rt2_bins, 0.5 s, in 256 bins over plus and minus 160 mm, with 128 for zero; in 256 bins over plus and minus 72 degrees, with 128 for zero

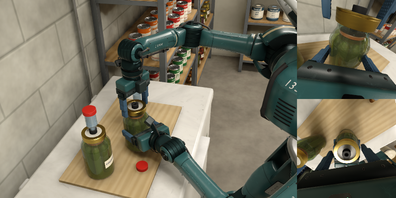R 542 -125 183, 1 0 -100, -66 -75 -1, 87. L 540 -125 93, 55 -80 -22, -82 -57 0, 93. Base. Camera 465 723 797, 3 -82 -57, -100 0 -5

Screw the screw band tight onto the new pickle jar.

0 128 128 128 128 129 226 53 128 128 128 128 128 128 64 128 128 128
